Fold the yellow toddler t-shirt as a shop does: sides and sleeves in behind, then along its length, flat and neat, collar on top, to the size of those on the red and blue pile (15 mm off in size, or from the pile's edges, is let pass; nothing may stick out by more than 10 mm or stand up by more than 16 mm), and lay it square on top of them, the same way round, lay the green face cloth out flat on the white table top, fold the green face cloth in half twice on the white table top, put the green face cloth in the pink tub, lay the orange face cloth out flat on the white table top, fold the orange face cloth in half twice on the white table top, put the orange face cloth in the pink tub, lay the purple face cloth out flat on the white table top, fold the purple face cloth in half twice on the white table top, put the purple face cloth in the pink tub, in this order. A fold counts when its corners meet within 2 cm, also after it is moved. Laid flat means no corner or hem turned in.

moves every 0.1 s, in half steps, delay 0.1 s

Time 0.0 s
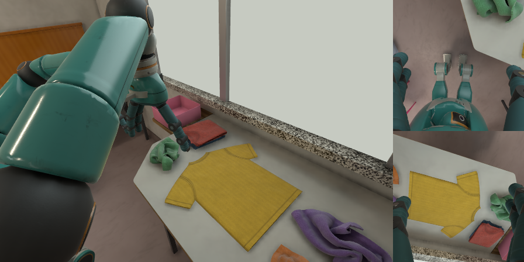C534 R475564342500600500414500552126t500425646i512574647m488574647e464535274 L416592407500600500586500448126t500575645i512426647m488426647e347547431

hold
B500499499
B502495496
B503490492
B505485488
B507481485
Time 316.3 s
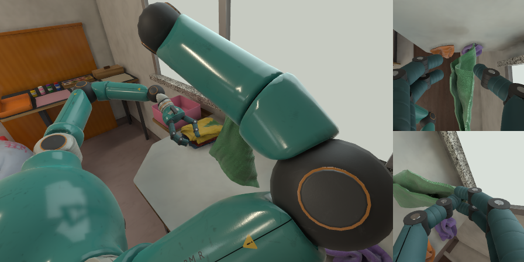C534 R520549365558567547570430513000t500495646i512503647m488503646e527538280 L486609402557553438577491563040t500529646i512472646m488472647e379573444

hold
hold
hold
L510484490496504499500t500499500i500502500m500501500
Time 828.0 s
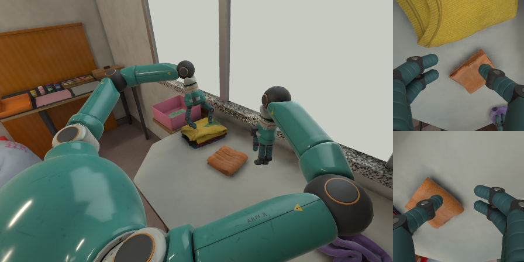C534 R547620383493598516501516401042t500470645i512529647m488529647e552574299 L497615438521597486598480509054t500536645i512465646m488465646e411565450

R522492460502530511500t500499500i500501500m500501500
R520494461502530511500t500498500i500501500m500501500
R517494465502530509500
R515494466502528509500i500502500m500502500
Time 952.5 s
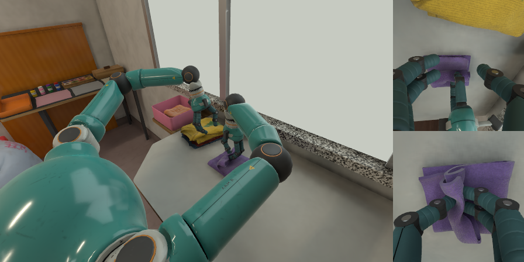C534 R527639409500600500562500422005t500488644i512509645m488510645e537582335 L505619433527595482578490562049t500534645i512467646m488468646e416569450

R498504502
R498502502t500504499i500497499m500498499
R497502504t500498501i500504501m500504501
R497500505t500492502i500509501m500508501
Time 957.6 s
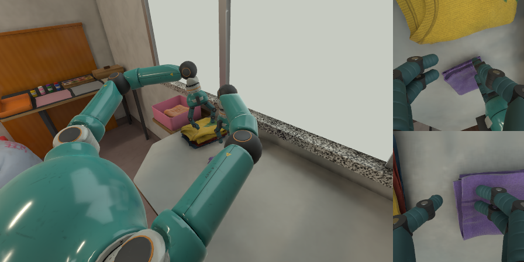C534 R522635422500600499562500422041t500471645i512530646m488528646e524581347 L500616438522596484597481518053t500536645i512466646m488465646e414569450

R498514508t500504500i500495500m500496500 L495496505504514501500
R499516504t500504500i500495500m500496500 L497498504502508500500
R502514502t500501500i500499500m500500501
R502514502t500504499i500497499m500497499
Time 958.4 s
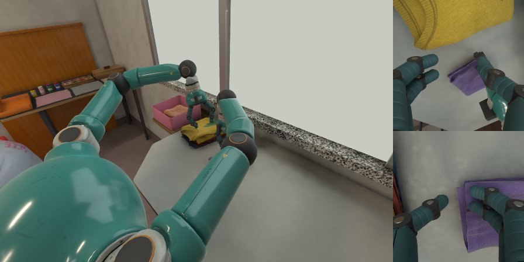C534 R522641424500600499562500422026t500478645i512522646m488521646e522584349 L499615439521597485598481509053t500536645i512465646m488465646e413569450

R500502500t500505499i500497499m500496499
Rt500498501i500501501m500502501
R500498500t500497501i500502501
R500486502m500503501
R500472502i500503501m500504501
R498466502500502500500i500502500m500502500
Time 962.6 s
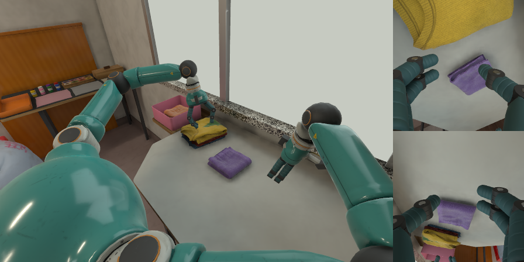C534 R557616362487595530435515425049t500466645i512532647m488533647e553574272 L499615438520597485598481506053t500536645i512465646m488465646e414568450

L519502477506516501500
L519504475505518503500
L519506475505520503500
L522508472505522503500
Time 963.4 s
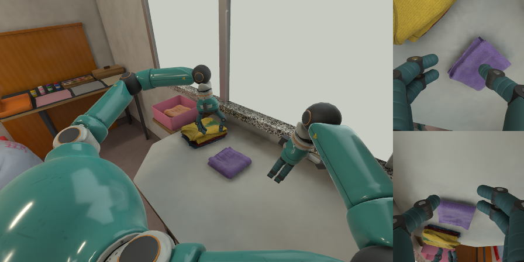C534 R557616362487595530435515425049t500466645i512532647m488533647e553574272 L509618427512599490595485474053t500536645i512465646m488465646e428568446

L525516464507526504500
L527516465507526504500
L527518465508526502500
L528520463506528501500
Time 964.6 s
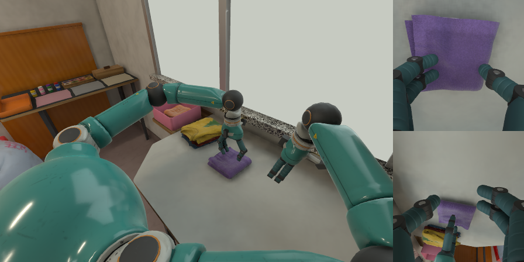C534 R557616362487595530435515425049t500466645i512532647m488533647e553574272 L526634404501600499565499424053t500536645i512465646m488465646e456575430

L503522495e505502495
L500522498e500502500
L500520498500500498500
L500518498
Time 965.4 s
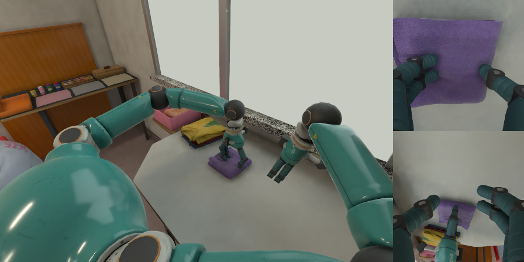C534 R557616362487595530435515425049t500466645i512532647m488533647e553574272 L527642403500600500561499421053t500536645i512465646m488465646e458578429

Lm500499500
Li500499500
L493500495i500499501
L484502487t500501501
L477502483
L473500480
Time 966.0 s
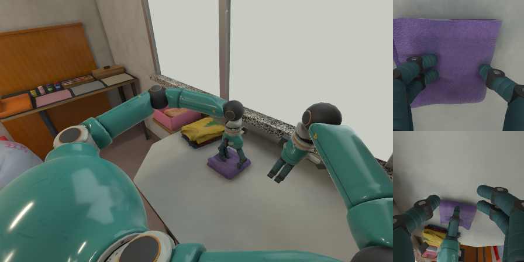C534 R557616362487595530435515425049t500466645i512532647m488533647e553574272 L526642401500600500561499421054t500536645i512465647m488465646e457578430

L472500478m500499501
L468502475
L468502477500498502500
L468500477t500500499
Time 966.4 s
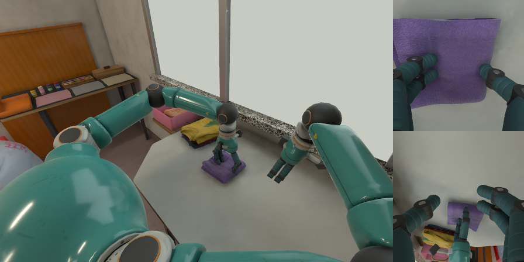C534 R557616362487595530435515425049t500466645i512532647m488533647e553574272 L519642397501600500561499421055t500537646i512464647m488464647e454577432

L465500479
L465502483m500501500
L466502485
L468502487i500500499
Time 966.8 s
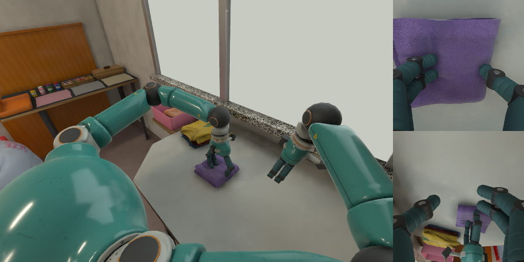C534 R557616362487595530435515425049t500466645i512532647m488533647e553574272 L512642392500600500562500421055t500537645i512464647m488464647e452576434

L471500492500498500500
L477500493m500500499
L487500495
hold
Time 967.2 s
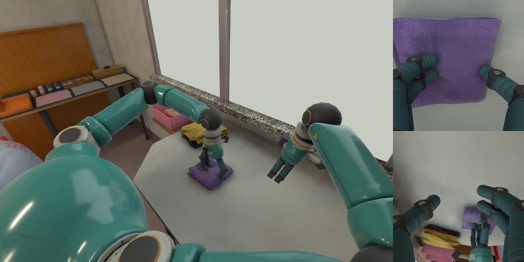C534 R557616362487595530435515425049t500466645i512532647m488533647e553574272 L506642390500600500562500422054t500537645i512465646m488465647e449575436

Lm500499500
hold
hold
hold
L500502500i500500501
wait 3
L490502500m500499501
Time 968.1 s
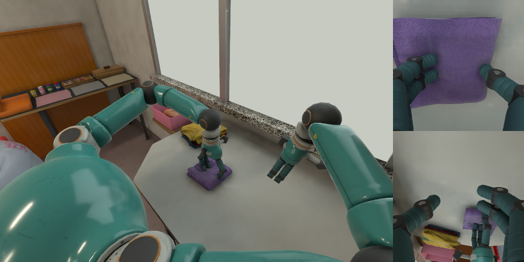C534 R557616362487595530435515425049t500466645i512532647m488533647e553574272 L505642389500600500562500422054t500537645i512465647m488465646e449575436

L478502500
L471500500
L469500500
L469502504i500499500
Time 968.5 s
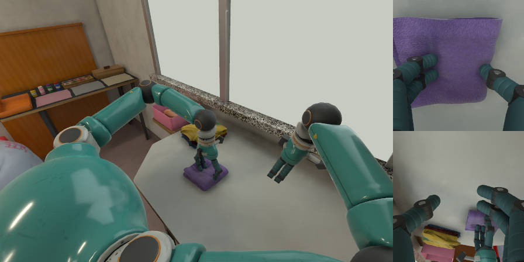C534 R557616362487595530435515425049t500466645i512532647m488533647e553574272 L501642389500600500562500422055t500537645i512465647m488465647e446575438

L470502508
L471502513
L470502517m500499500e470492517
L467502522
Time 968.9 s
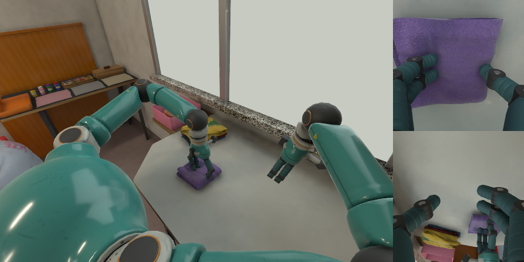C534 R557616362487595530435515425049t500466645i512532647m488533647e553574272 L494642391500600500562500422055t500537645i512465647m488465647e441575441

R500500500 L467500524
L468502528t500499501
L467502532
L467502534
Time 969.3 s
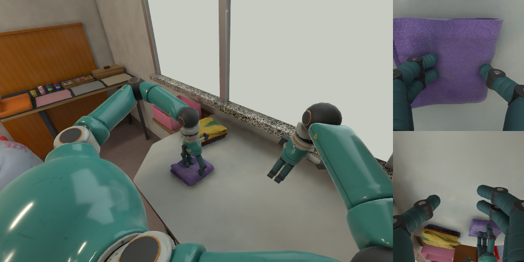C534 R557616362487595530435515425049t500466645i512532647m488533647e553574272 L487642397500600500563500422054t500537646i512465647m488465647e433574445

L466502536m500498500
L468502537
L470500537
L470500539e451496513
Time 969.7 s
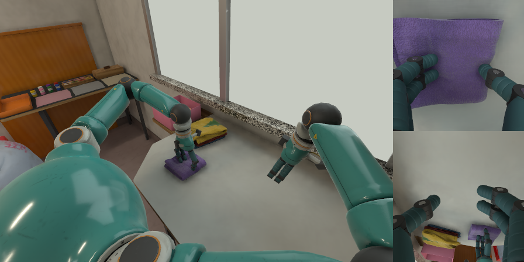C534 R557616362487595530435515425049t500466645i512532647m488533647e553574272 L479642404500600500562500422054t500536646i512465647m488465647e423574449

L468502538e449492510
L470502539t500500499
L469502541i500498500
L467502540
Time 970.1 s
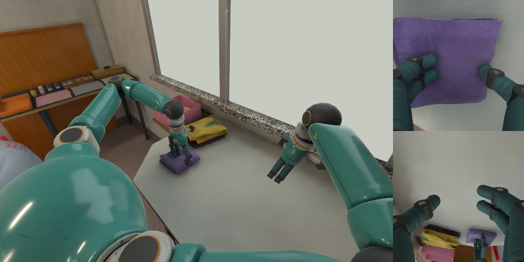C534 R557616362487595530435515425049t500466645i512532647m488533647e553574272 L473642413500600500562500422054t500536646i512465647m488465647e412573452

L468502538
L470502539
L470502539
L470502539
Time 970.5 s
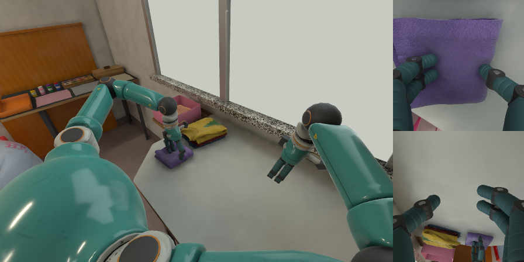C534 R557616362487595530435515425049t500466645i512532647m488533647e553574272 L466642421500600500562500422055t500536645i512464647m488464647e401573452

L470502537i500499500
L473500535
L473500535
L473502535m500499500
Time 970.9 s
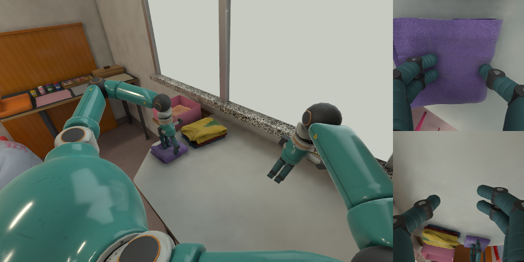C534 R557616362487595530435515425049t500466645i512532647m488533647e553574272 L459642429500600500562500422055t500536645i512464646m488464647e390573452

L473502533
L475502532
L477502532i500499500
L478502530
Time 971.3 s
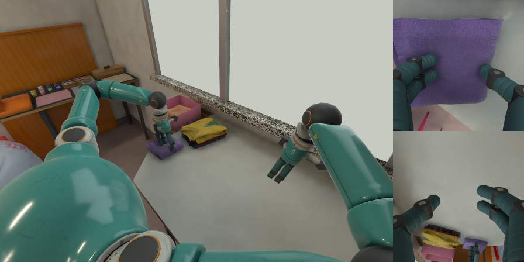C534 R557616362487595530435515425049t500466645i512532647m488533647e553574272 L453642436500600500562500422054t500536645i512465646m488465647e382573450

L478502526t500500501
L479502524i500499500
L481502525m500499500
L483502523
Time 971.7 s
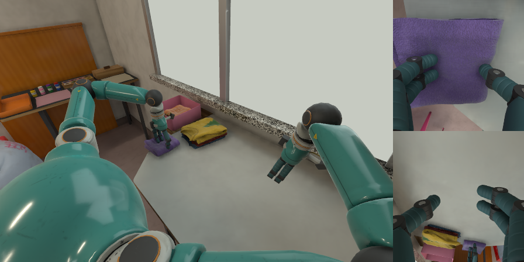C534 R557616362487595530435515425049t500466645i512532647m488533647e553574272 L448642442500600500562500422054t500537646i512465646m488465646e376572449

L486502518
L492502511
hold
Lt500500499
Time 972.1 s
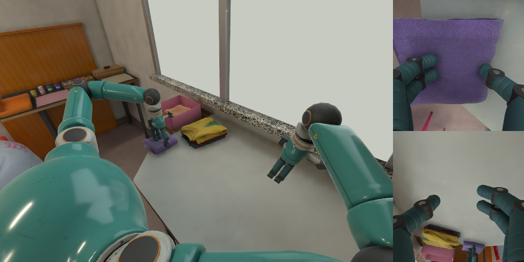C534 R557616362487595530435515425049t500466645i512532647m488533647e553574272 L446642445500600500562500422054t500537646i512465646m488465646e373572447

Li500499501
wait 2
L500502502m500498500
hold
L497502504
L497500504i500498500
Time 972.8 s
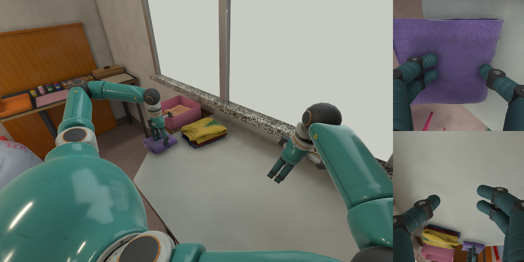C534 R557616362487595530435515425049t500466645i512532647m488533647e553574272 L446642445500600500562500422055t500537645i512465647m488465646e373572447

L499490504
L500480502m500498501
L501474504500498500500i500498500
L501476506498496498500t500502500i500498500m500498500
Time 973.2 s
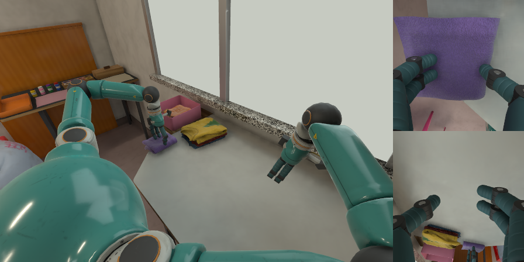C534 R557616362487595530435515425049t500466645i512532647m488533647e553574272 L445639446500600500563500422056t500537645i512464647m488463647e372572447

L496484509495498495500
L491490515493500495500t500504501i500497500m500498500
L487494522489500492500t500503500m500498500
L484496529486500489500t500504500i500496500m500497500
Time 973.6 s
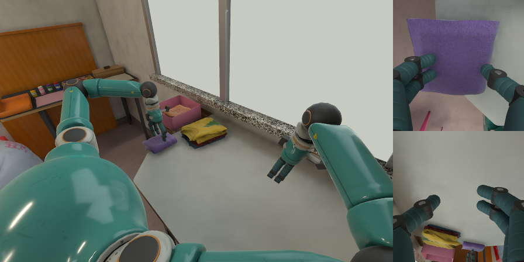C534 R557616362487595530435515425049t500466645i512532647m488533647e553574272 L444636448503600496564495423061t500539646i512462647m488461647e369571446

L480498529486500489500t500503500m500497500
L480498527486500487500t500504500i500496500m500496500
L483504523484500487500
L487510522482500486500t500503500i500497500m500497500
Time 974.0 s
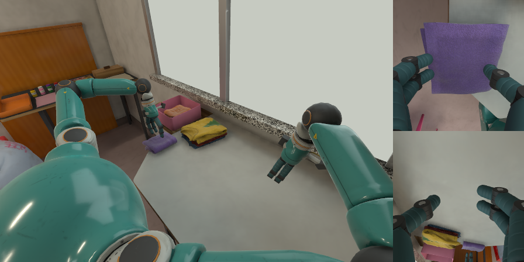C534 R557616362487595530435515425049t500466645i512532647m488533647e553574272 L440635454513598485562480424068t500543645i512458647m488458647e363570442

L490516518482500486500
L489520516482500486500t500502500i500498500m500498500
L489522514483500484500m500498500
L492522511483500484500m500499500
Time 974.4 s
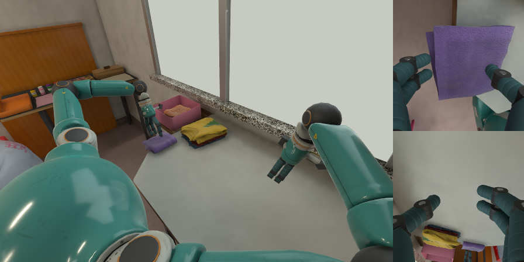C534 R557616362487595530435515425049t500466645i512532647m488533647e553574272 L438639458523593472559464428073t500546645i512456647m488456647e360570441

L496520507482500486500
L499520504484500489500t500499500i500501500
L500518500486500489500t500495500i500503500m500503500
L500516500486500489500t500497500
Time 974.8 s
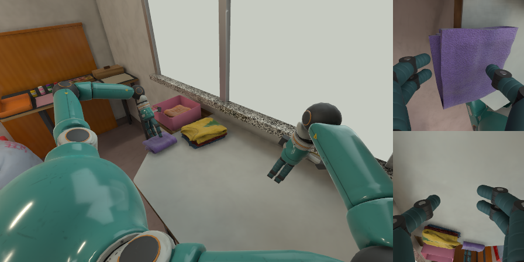C534 R557616362487595530435515425049t500466645i512532647m488533647e553574272 L437643459532586461555449434073t500546645i512455647m488455647e360571441

L500516498488500489500t500497500
L502514498489500492500i500503500m500503500
L503512496489500492500t500497500
L503512496489500492500t500498500m500503500
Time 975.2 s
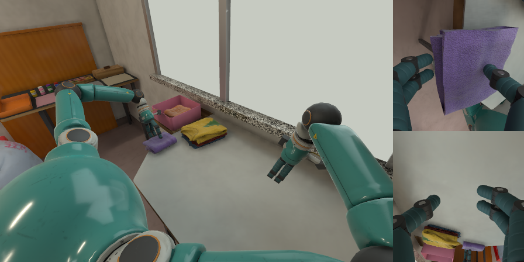C534 R557616362487595530435515425049t500466645i512532647m488533647e553574272 L438646458538580453551440439067t500542645i512459647m488458647e361572442

L503512496491500492500t500497500i500502500
L503510496493500495500t500493499i500505499m500505499
Lt500490499i500508499m500507499
Lt500493499i500506499
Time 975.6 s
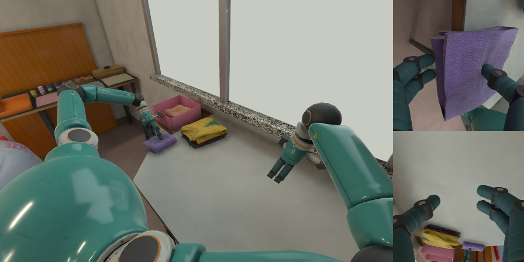C534 R557616362487595530435515425049t500466645i512532647m488533647e553574272 L438648457542574448547433443058t500537645i512462646m488462646e363574443

L500500500i500504500m500504500
Lt500498500i500503500m500503500
hold
Li500501500m500501500
hold
Lt500499500
L498500502t500500501i500499501m500499501
L495500503t500503501i500497501m500497501
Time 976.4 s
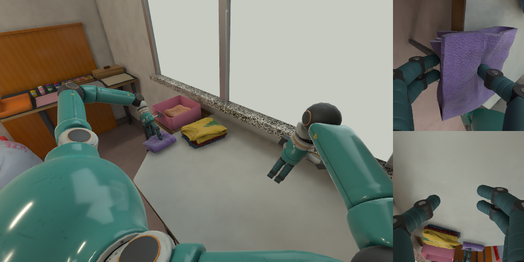C534 R557616362487595530435515425049t500466645i512532647m488533647e553574272 L438648457542575449547433443048t500533645i512468646m488468646e363574443

L495502503498500500500t500506500i500494500m500494500
L495504503496500497500t500504500i500496500m500496500
L498506502496500497500t500508500i500493500m500493500
L500508502496500497500i500496500m500496500
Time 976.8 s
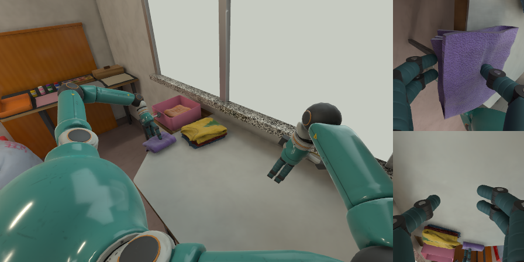C534 R557616362487595530435515425049t500466645i512532647m488533647e553574272 L437649458543574448547432443058t500538646i512463647m488463647e363574443

L500508502493500495500t500509500i500494500m500494500
L500508502491500492500t500507499
L500508500491500492500
L500506498489500492500t500499500i500498500
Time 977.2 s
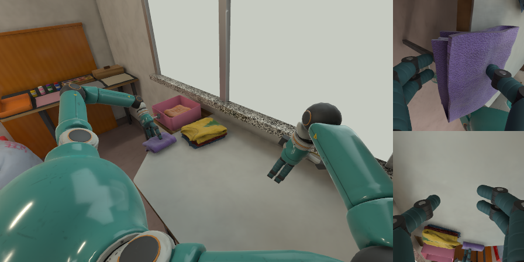C534 R557616362487595530435515425049t500466645i512532647m488533647e553574272 L437650458546569444544428447072t500547646i512458647m488458647e364575444

L500504498489500492500
L502502500491500492500t500497501
Lt500498500
hold
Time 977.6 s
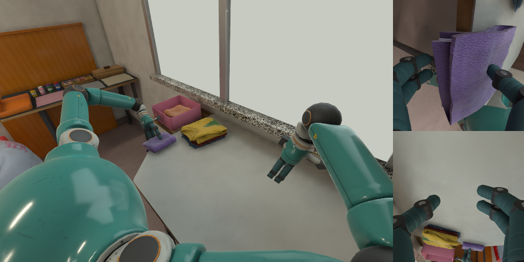C534 R557616362487595530435515425049t500466645i512532647m488533647e553574272 L438651458550562440539422452073t500547645i512456647m488457647e366577446

L500500498
hold
L500500500498500500500
L502502498493500495500
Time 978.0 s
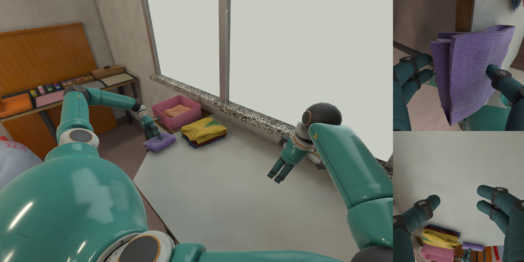C534 R557616362487595530435515425049t500466645i512532647m488533647e553574272 L438651458550562439539421452072t500545645i512456647m488457647e366577446

L503502495487500491500
L503504495486500489500
L503506496486500489500
L503504495486500489500t500496500i500503500m500503500
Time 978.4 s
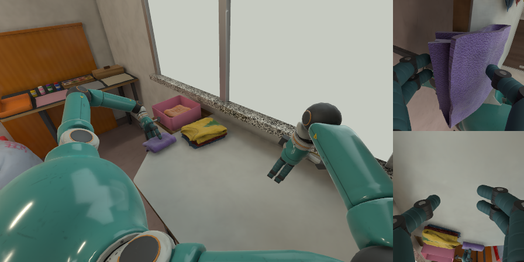C534 R557616362487595530435515425049t500466645i512532647m488533647e553574272 L438651457553554435534416459072t500545645i512456647m488457647e368579447

L505502495486500487500
L505502495486500487500t500497500
L503500495486500489500t500493500i500506500m500506500
L503498496489500492500t500499500i500501500m500501500
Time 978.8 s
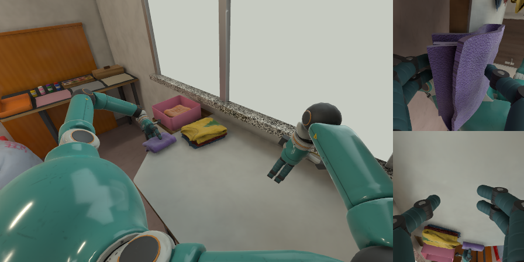C534 R557616362487595530435515425049t500466645i512532647m488533647e553574272 L439652456558542430526409468066t500542645i512459647m488459647e371583449

L502496498t500495500i500504500m500504500
L502498498498500500500t500499500i500501500m500501500
Lt500495500i500504500m500504500
Lt500501500i500501500m500501500
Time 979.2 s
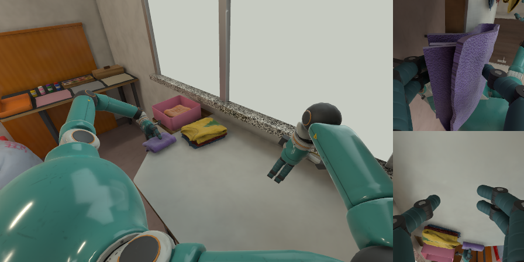C534 R557616362487595530435515425049t500466645i512532647m488533647e553574272 L440651455559536428523407472059t500538645i512462647m488462647e372584449

Lt500501500
Lm500499500
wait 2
L500496500504500503500m500501500
L500492500507500505500t500496500i500503500m500503500
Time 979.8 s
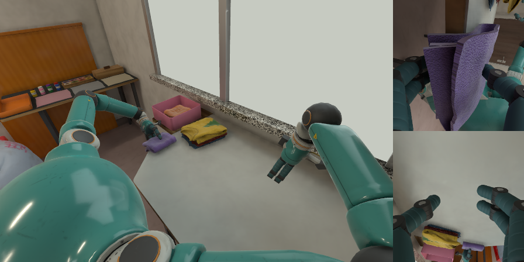C534 R557616362487595530435515425049t500466645i512532647m488533647e553574272 L440651455559536428523407472058t500538645i512463647m488463647e372584449

L500490500511500508500t500497500
L500490500512500511500t500497500
L498490502516500511500t500492499i500507499m500506499
L498488502520500514500t500487497i500510498m500510498
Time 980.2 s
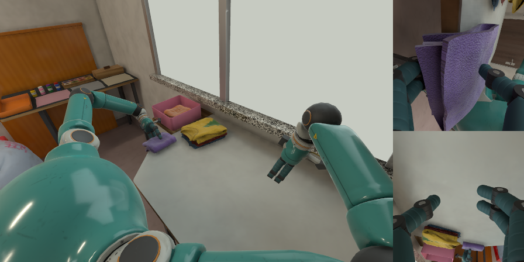C534 R557616362487595530435515425049t500466645i512532647m488533647e553574272 L440649455556546431529411465052t500535645i512466647m488466647e369581448

L500488500520500514500t500487497i500510498m500510498
L502490500516500513500t500489498i500509499m500510499
L500492500514500513500t500492499i500508499m500508499
L500492498514500511500t500493499i500507499m500507499
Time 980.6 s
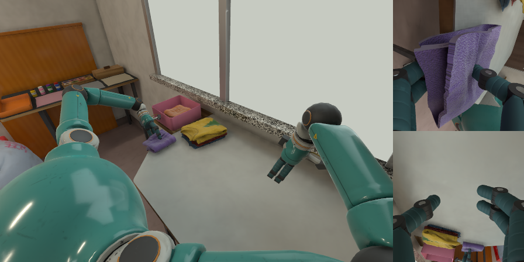C534 R557616362487595530435515425049t500466645i512532647m488533647e553574272 L440647456551560438538420454028t500521643i512477645m488477645e365576445

L500494498509500508500t500494499i500506499m500506499
L500498500t500498500i500503500m500503500
L500500500500500500500t500501501i500500501m500500501
L500500500t500502502
Lt500502501i500499501m500499501
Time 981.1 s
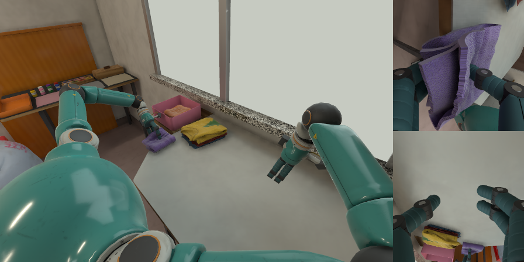C534 R557616362487595530435515425049t500466645i512532647m488533647e553574272 L440646456548566442542425449019t500518643i512482645m488481645e364575444

Lt500502501i500499501
Lt500502501
Lm500499501
L500498500504500503500t500499500i500502500m500501500
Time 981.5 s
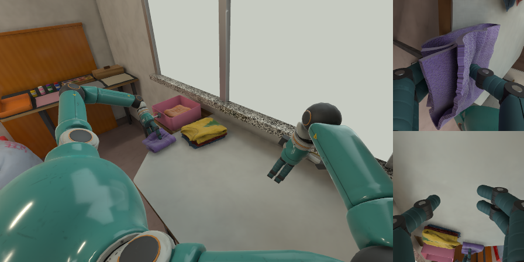C534 R557616362487595530435515425049t500466645i512532647m488533647e553574272 L440646456548566442542424450023t500520644i512480646m488480646e363575444

L498492502511500508500t500497500m500502500
L498486502516500513500t500494498i500505499m500505499
L500486500518500514500t500491497i500507498m500508498
L502488500520500514500t500491497i500508498m500508498
